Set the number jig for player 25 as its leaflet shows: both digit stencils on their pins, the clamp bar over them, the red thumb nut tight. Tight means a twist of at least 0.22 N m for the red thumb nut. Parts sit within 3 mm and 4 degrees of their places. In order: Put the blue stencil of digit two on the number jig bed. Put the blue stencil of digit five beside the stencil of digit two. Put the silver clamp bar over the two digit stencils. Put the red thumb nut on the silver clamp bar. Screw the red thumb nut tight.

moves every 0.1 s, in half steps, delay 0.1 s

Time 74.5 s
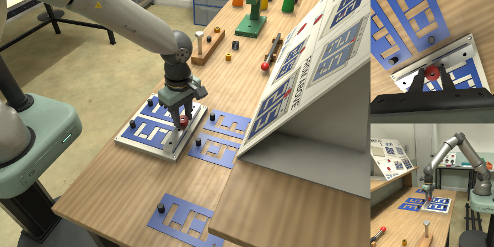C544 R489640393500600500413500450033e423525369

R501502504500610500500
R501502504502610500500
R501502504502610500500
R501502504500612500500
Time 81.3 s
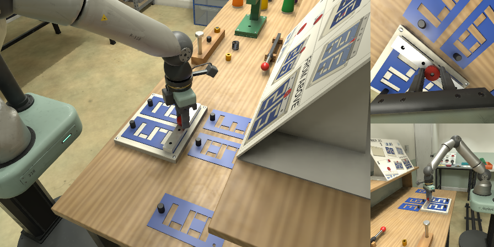C544 R489641394500600500535500407033e426530355

R498500502500538500500
R498500502500574500500
R498500502500594500500
R498500502500604500500
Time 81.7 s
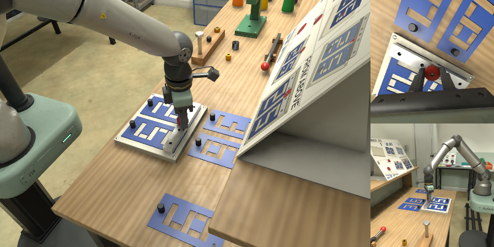C544 R489641394500600500499500400033e425528360

R499500504500610500500
R499500504500610500500
R499500504500610500500
R499500504500610500500
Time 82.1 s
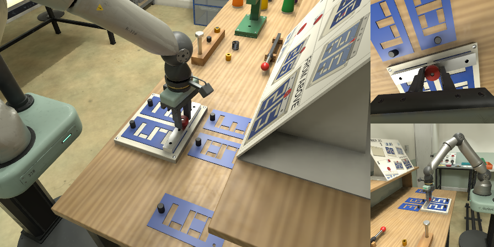C544 R489641393500600500426500433033e423526368

R501500504500610500500
R501500504500610500500
R501500504500610500500
R501500504500610500500
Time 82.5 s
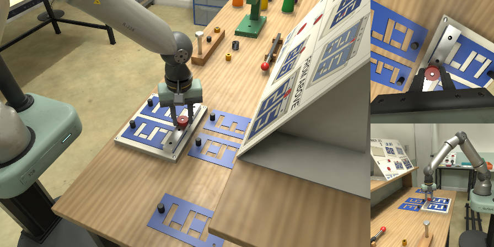C544 R489641393500600500400500499033e422524373

R501500506500610500500
R501500504500610500500
R503500504500610500500
R503500504500610498500
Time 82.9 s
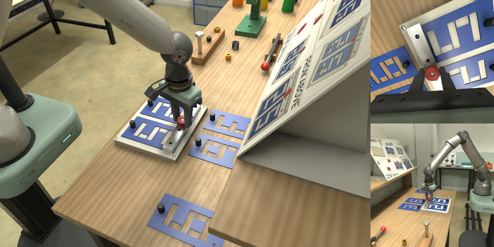C544 R489641394500600500432500574033e421523380

R503500504500610498500
R503500504500610498500
R503500504500610498500
R503500504500608498500e496502539
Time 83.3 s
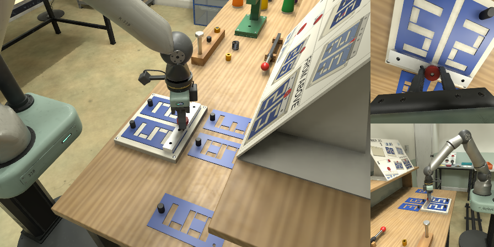C544 R489641394500600500519500598033e420523389

R502500502500608500500
R502500502500610500500
R502500502500610500500
R502500502500610500500
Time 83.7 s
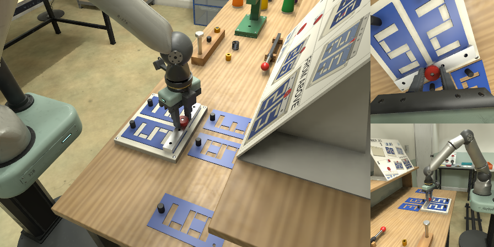C544 R489641394500600500585500552033e420524396

R502500502498610500500
R502500502498608500500
R500500502500608500500
R500500502500610500500
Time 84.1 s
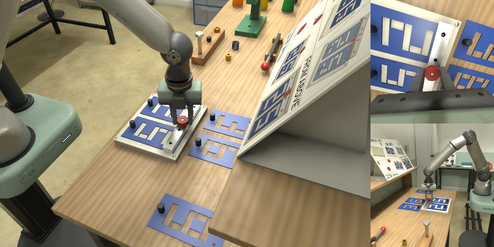C544 R489641394500600500596500472033e419526404

R500500502500608500500
R500500502500604500500
R500500502500590500500
R500500502500572500500e497514533
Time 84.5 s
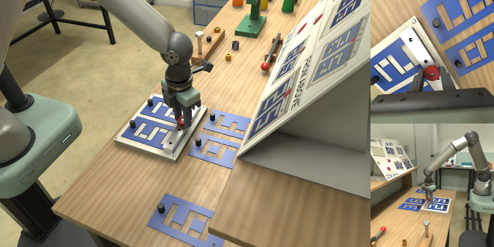C544 R489641394500600500547500412033e419528411

R500500502500552500500
R498500502500536500500
R498500502500520500500
hold
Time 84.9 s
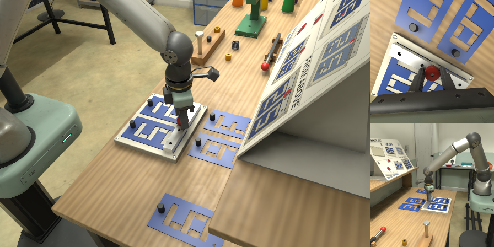C544 R489641394500600500513500401033e418530415

hold
R498500502500500500520
hold
hold
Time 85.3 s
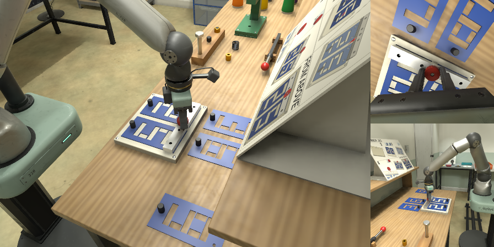C544 R489641394500600500512500401034e418530415

hold
hold
hold
R500500500500462500500
R500500500500422500500
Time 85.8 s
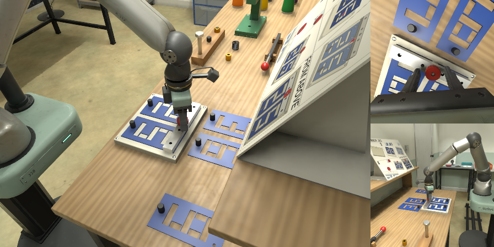C544 R489641394500600500512500401053e418530415

R500500498500402500500
R500500500500396500500
R500500500500392500500
R500500500500392502500
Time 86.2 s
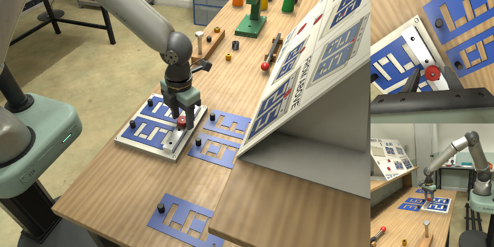C544 R489641394501600500579500439053e419526406

R500500500500392502500
R500498500500392500500
R500500500500392500500
R500500500500392500500
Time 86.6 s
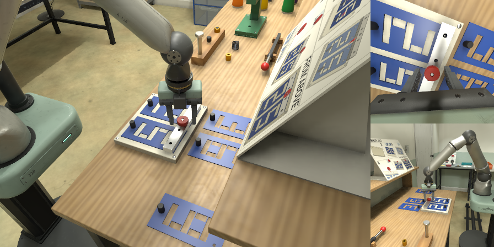C544 R489641394500600500598500518053e420525398

R500500500502392500500
R500500500502392500500
R500500500500392500500
R500500500500392500500
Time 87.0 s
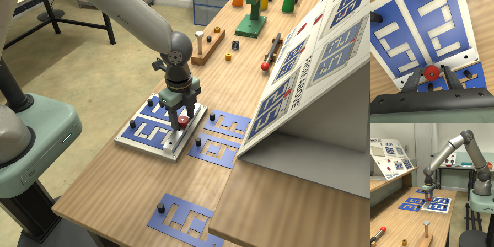C544 R489641394500600500561500579053e420524392

R500500500500400500500
R500500500500414500500
R500500502500448500500
R500500500
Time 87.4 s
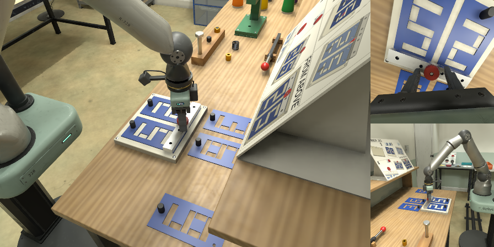C544 R489641394500600500490500599053e421523385

hold
R500500498500500500460
R500500500500500500460
R500500500500500500461
